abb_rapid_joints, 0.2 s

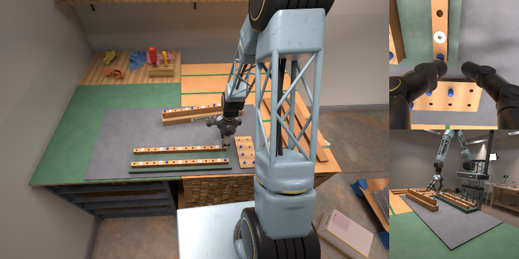R joints 2 35 -1 128 2 16 0, 558 -20 111, 0 0 -100, 100 -7 0, 18, tips 0 -21 175, 30 116 164, 0 20 178, -30 114 165. Torso joints 727. Camera 15 195 938, 60 -7 -80, -11 -99 0
MoveAbsJ [1.8,35.3,-0.7,128.1,1.7,16.3,-0.1], vmax, fine, tool0;
g_MoveTo 18.0;
Set_thumb [0.0,-21.4,175.5];
Set_index [30.3,116.0,163.8];
Set_middle [0.0,19.9,178.0];
Set_ring [-30.3,114.4,165.4];
Set_torso [727.2];

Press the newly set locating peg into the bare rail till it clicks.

MoveAbsJ [1.8,36.5,-0.7,127.4,1.7,16.1,-0.2], vmax, fine, tool0;
g_MoveTo 19.1;
Set_thumb [0.0,-22.2,175.7];
Set_index [30.3,123.1,158.2];
Set_middle [0.0,20.2,178.3];
Set_ring [-30.3,124.4,157.4];
